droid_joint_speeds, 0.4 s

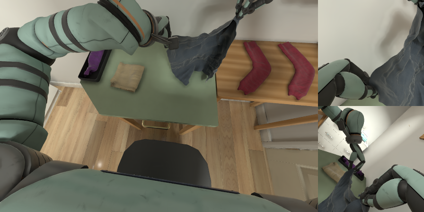R joints 80 73 -32 103 144 -76 -8, 522 -141 1034, 7 34 -94, 19 92 34, 0, tips 11 35 105, 19 37 104, 3 42 106. L joints 87 51 -50 131 80 -110 126, 507 28 946, 19 -29 -94, -97 7 -22, 0, tips 10 -41 104, 18 -41 105, 3 -40 106. Torso joints 128. Base. Camera 208 9 1202, 33 8 -94, 13 -99 -4

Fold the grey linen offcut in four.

[0.00, 0.00, 0.00, 0.00, 0.00, 0.00, 0.00, 1.00, 0.000, 0.000, 0.000, 0.000, 0.000, 0.000, 0.000, 0.000, 0.000, 0.18, 0.16, 0.12, -0.01, 0.20, -0.01, -0.29, 1.00, 0.000, 0.000, 0.000, -0.001, 0.003, -0.002, 0.000, 0.000, 0.000, 0.000, 0.000, 0.000, 0.000]
